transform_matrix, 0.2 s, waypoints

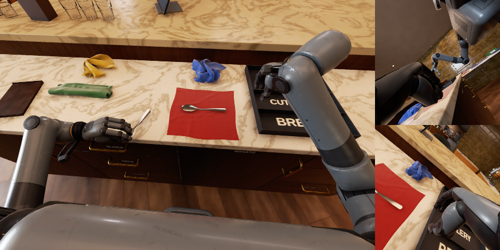R 535 -220 142, -1 0 -100, 100 1 -1, 41, tips 17 18 124, 26 75 124, 6 75 124, -15 75 121. L 360 240 50, 11 -81 -57, -8 57 -82, 4, tips 17 -39 122, 25 -59 124, 6 -60 124, -14 -58 120. Base. Head 5 56. Camera 121 6 510, 56 5 -83, 8 -100 0
right matrix: -0.007 1.000 -0.006 0.535 1.000 0.007 0.004 -0.220 0.004 -0.006 -1.000 0.142; gripper: 0.041; thumb: 0.017 0.018 0.124; index: 0.026 0.075 0.124; middle: 0.006 0.075 0.124; ring: -0.015 0.075 0.121
left matrix: -0.991 -0.076 0.106 0.360 -0.130 0.570 -0.811 0.240 0.001 -0.818 -0.575 0.050; gripper: 0.004; thumb: 0.017 -0.039 0.122; index: 0.025 -0.059 0.124; middle: 0.006 -0.060 0.124; ring: -0.014 -0.058 0.120
base: 0.000 0.000 0.000
head: 0.083 0.974

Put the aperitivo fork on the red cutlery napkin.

right matrix: -0.007 1.000 -0.007 0.535 1.000 0.007 0.004 -0.220 0.004 -0.007 -1.000 0.142; gripper: 0.040
left matrix: -0.988 -0.092 0.127 0.371 -0.157 0.571 -0.805 0.231 0.001 -0.815 -0.579 0.061; gripper: 0.000; thumb: 0.020 -0.058 0.113; index: 0.024 -0.044 0.118; middle: 0.006 -0.057 0.122; ring: -0.014 -0.056 0.119
